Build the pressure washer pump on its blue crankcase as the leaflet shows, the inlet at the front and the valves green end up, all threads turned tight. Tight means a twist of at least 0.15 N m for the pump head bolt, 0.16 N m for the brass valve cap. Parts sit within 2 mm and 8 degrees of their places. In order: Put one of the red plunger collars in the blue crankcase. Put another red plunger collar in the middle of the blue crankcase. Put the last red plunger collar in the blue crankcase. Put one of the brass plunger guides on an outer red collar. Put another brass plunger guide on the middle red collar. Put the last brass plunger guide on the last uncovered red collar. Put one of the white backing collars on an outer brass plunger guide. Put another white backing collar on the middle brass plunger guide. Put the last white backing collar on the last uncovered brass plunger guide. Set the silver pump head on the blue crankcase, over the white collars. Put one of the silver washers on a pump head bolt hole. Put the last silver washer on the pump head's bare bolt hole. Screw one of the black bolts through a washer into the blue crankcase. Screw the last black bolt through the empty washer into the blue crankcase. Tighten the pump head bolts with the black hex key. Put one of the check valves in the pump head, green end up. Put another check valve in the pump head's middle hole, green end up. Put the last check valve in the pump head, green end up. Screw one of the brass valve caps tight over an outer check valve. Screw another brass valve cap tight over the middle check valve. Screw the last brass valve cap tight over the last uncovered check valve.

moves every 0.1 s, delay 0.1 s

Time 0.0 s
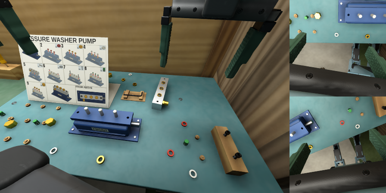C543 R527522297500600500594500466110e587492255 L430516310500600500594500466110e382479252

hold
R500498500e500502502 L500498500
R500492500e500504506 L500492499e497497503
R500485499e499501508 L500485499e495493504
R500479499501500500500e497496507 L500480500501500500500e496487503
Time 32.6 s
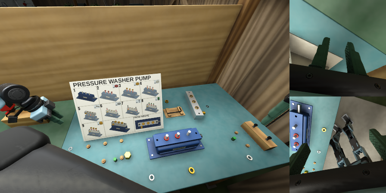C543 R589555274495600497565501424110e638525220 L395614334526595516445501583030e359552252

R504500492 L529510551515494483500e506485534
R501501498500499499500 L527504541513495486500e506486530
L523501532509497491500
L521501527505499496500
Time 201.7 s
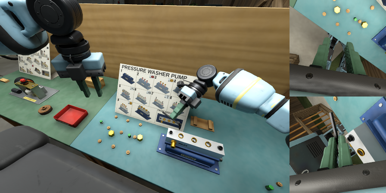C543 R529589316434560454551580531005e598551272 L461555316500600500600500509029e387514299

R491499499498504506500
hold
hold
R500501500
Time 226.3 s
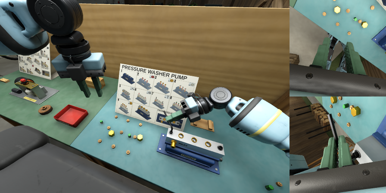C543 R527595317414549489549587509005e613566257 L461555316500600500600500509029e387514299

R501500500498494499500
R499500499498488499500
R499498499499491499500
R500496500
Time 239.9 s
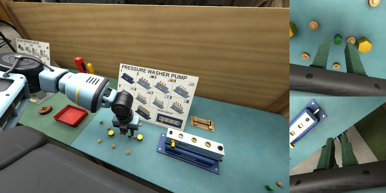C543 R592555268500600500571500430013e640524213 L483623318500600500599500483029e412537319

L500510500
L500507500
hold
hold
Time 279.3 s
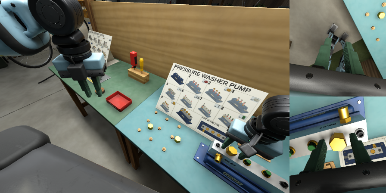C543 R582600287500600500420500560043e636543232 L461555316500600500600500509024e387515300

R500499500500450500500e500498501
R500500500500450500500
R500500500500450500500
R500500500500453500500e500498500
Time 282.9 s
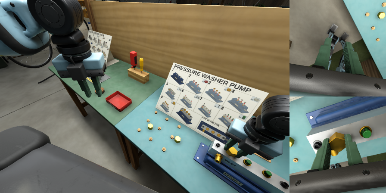C543 R582600287500600500565500424026e636545232 L461555316500600500600500509024e387515300

R499500499500553500500
R499500499500553500500
R499500499500553500500e500499500
R499500499500549500511
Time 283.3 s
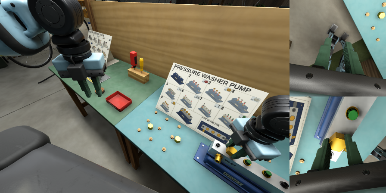C543 R582600287500600500500500400026e636545231 L461555316500600500600500509024e387515300

R499500499500530500500
R499500500500510500500
R500500500
hold
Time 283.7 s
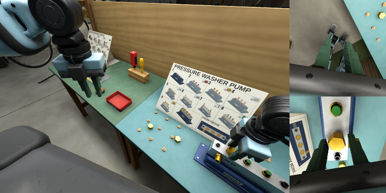C543 R582600287500600500454500411037e636545232 L461555316500600500600500509024e387515300

hold
hold
R500500500500478500500
R500500500500455500500
R500500500500448500500e500497500
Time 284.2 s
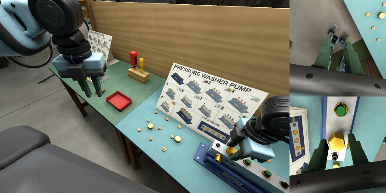C543 R582600287500600500476500403037e636545232 L461555316500600500600500509024e387515300

R500500500500448500500
R500500500500447500500
R500500500500447500500
R500500501500447500500e501497500
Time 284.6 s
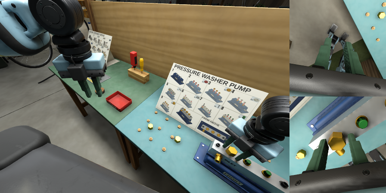C543 R582600287500600500554500416037e636545232 L461555316500600500600500509024e387515300

R500500500500448500500
R500500500500448500500
R500500500500448500500e500498500
R500500500500447500500
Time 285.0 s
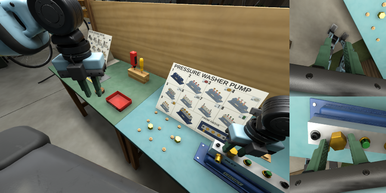C543 R582600286500600500595500470037e636544231 L461555316500600500600500509024e387515300

R500499500500447500500
R500500500500448500500
R500500500500448500500e500497500
R500500500500447499500
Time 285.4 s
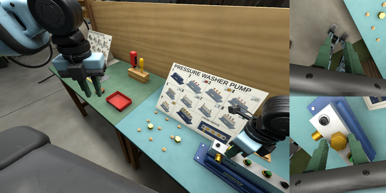C543 R582600286500600500583501556037e636544231 L461555316500600500600500509024e387515300

R500500500501447499500
R500501500500448500500
R500500500500447500500e500497500
R500500500500447500500
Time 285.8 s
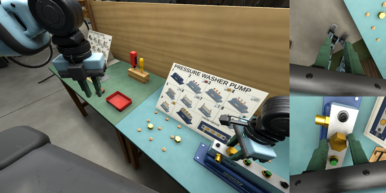C543 R582600287500600500516500599037e636544231 L461555316500600500600500509024e387515300

R500500500500448500500
R500500500500448500500
R500500500500447500500e500497500
R500500500500447500500
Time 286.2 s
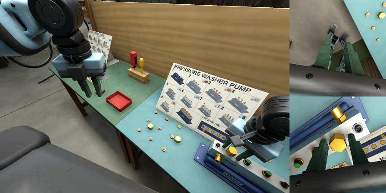C543 R582600287500600500448500586037e636543232 L461555316500600500600500509024e387515300

R500500500500448500500
R500500500500448500500
R500500500501451500500e500497500
R500500500501470500500
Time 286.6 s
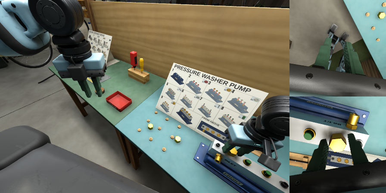C543 R582600287500600500401500513037e636543232 L461555316500600500600500509024e387515300

R500499500500490500500
hold
R500500500500500500477
hold
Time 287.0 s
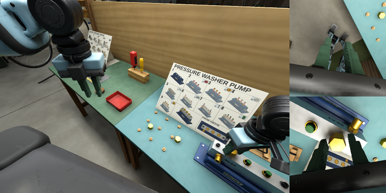C543 R582600286500600500400500495037e636542232 L461555316500600500600500509024e387515300

hold
hold
R499500500500504500500
R499500500500522500500
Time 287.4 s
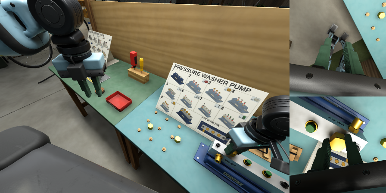C543 R582600287500600500400500495026e636542231 L461555316500600500600500509024e387515300

R499500500500542500500
R499501500500551500500
R499501500500553500500e500499500
R500501500500553501500
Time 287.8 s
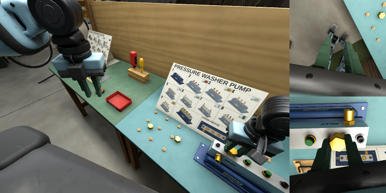C543 R582600287500600500417500555026e636543232 L461555316500600500600500509024e387515300

R500501499500553501500
R500501499500552500500
R500501499500552500500e500499501
R500501499500553501500
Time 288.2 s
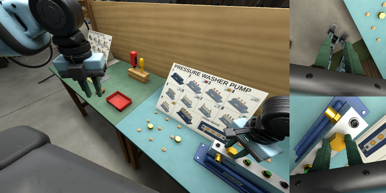C543 R582600287500600500482500598026e636543232 L461555316500600500600500509024e387515300

R500501499500553501500
R500501499500552500500
R500501499500552500500e500500499
R500501499500553501500
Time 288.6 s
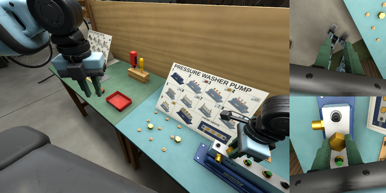C543 R582600287500600500558500581026e636544232 L461554316500600500600500509024e387515300

R500501499500553501500
R500501499500552500500e501500499
R500501499500552500500
R499501498501553500500
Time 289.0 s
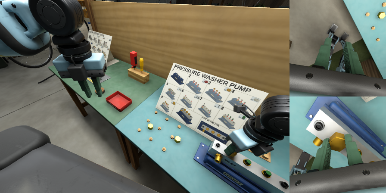C543 R582600287500600500597500524026e636544232 L461555316500600500600500509024e387515300

R499501498501553500500
R499501498500553501500e501500499
R499501499500552501500
R499501499500552501500
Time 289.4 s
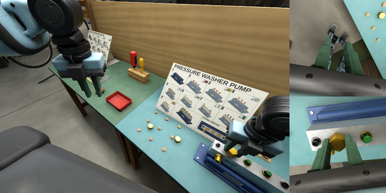C543 R582600287501600500578500438026e636544231 L461555316500600500600500509024e387515300

R499501499500553501500
R499501499500553501500e500500499
R499501499501552501500
R499500499501552500500
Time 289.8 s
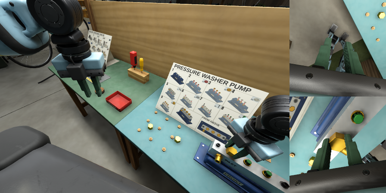C543 R582600287500600500510500400026e636545232 L461554316500600500600500509024e387515300

R499500499500549500511
R499500499501531501500
hold
hold
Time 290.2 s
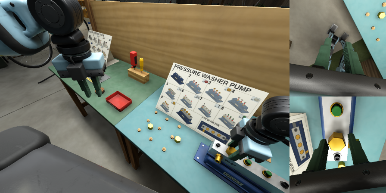C543 R582600286500600500455500411037e636546231 L461555316500600500600500509024e387515300

hold
hold
R500500500500478499500e500496501
R500500500500456499500
R499500500499448500500
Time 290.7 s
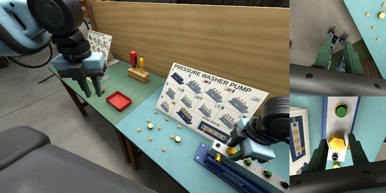C543 R582600286500600500476500403037e636545231 L461554316500600500600500509024e387515300

R500500500499447500500e500498500
R500501500500447500500
R500500501500448500500
R500500500500448500500e500498500
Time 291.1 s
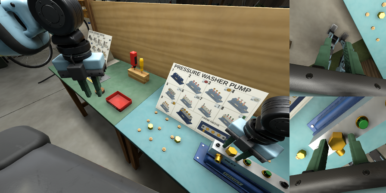C543 R582600287500600500545500411037e636545232 L461555316500600500600500509024e387515300

R500500500500447500500
R500500500500447500500
R500500500500447500500
R500500500500448500500e500497500
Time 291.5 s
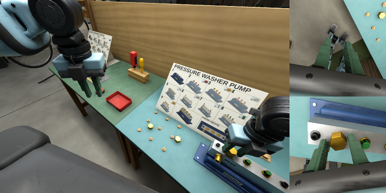C543 R582601287500600500598500480037e636545232 L461555316500600500600500509024e387515300

R500500500500448499500
R500500500500448499500
R500500500500447500500
R500500500500447500500e501497500
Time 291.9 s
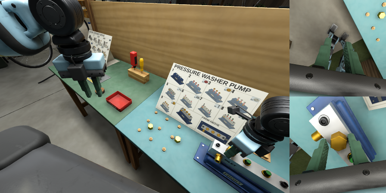C543 R582601287500600500583500557037e636544232 L461555316500600500600500509024e387515300

R500500500500447500500
R500500500500447500500
R500499500500448500500e500498499
R500500500500448500500
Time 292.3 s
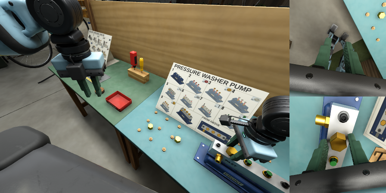C543 R582600286500600500516500599037e636543231 L461554316500600500600500509024e387515300

R500500500500447500500
R500501500500447499500e500498501
R500500500501448499500
R500500500500448500500
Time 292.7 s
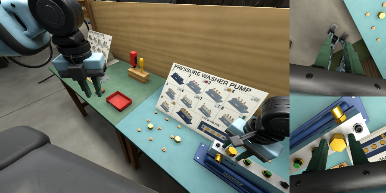C543 R582600287500600500440500580037e636543232 L461555316500600500600500509024e387515300

R500500500500447500500
R500500500500447500500e500497500
R500500500500452500500
R500500500500470500500
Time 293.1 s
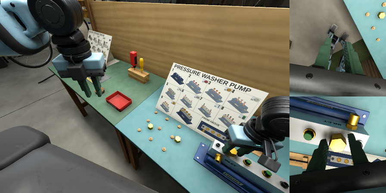C543 R582600286500600500401500512037e636543232 L461555316500600500600500509024e387515300

hold
hold
R500500500500500500477
hold
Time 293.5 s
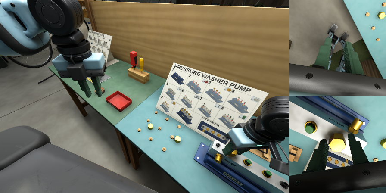C543 R582600286500600500400500495036e636542232 L461555316500600500600500509024e387515300

hold
hold
R499500500500504500500
R499500500500523500500
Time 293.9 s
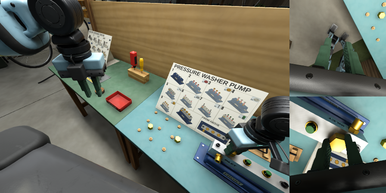C543 R582600286500600500400500496026e636542232 L461555316500600500600500509024e387515300

R499500500500542500500
R499500500500551500500e500499500
R500500500500553500500
R500500500500553500500
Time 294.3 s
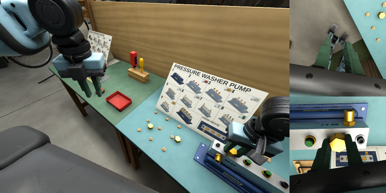C543 R582601287500600500417500556026e636543232 L461555316500600500600500509024e387515300

R500500500500552500500
R500500500500553500500e501499499
R500500500500552500500
R501500500500552500500
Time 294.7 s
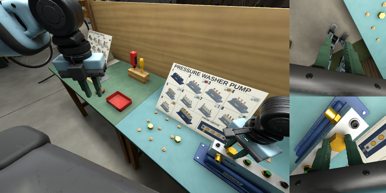C543 R582601287500600500482500598026e636543232 L461555316500600500600500509024e387515300

R501500499501553500500
R501500499501553500500e501499498
R501500499500552500500
R500500499500552500500
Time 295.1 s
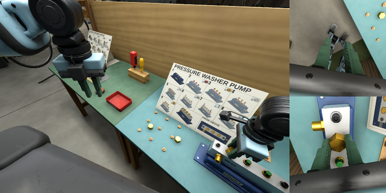C543 R582601287500600500550500586026e636544232 L461555316500600500600500509024e387515300

R500500498500553500500e501500499
R500500498500553500500
R500500498500552500500
R500500498501553500500
